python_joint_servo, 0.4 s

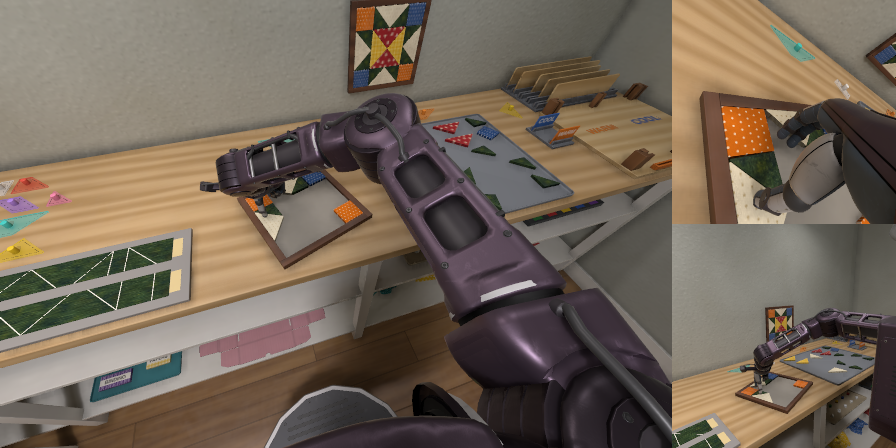R joints 94 6 -118 75 62 -71 107, 599 5 37, 0 0 -100, 90 -43 0, 55, tips 12 6 105, 20 73 106, 5 73 106, -8 33 55, -18 33 48. Torso joints 622. Base. Head -17 52. Camera 124 -23 517, 59 -18 -78, -29 -96 0
arm.servo_j([1.646, 0.102, -2.066, 1.309, 1.091, -1.231, 1.862])
arm.gripper.move(0.055)
arm.move_thumb(0.012, 0.006, 0.105)
arm.move_index(0.020, 0.073, 0.106)
arm.move_middle(0.005, 0.073, 0.106)
arm.move_ring(-0.008, 0.033, 0.055)
arm.move_little(-0.018, 0.033, 0.048)
torso.move(0.622)
base.move(0.000, 0.000, 0.000)
head.move(-0.299, 0.900)

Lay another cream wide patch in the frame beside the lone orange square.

arm.servo_j([1.764, 0.253, -2.085, 1.498, 1.123, -1.244, 1.871])
arm.gripper.move(0.059)
arm.move_thumb(0.012, 0.004, 0.104)
arm.move_index(0.020, 0.075, 0.106)
arm.move_middle(0.005, 0.075, 0.106)
arm.move_ring(-0.008, 0.034, 0.055)
arm.move_little(-0.018, 0.032, 0.050)
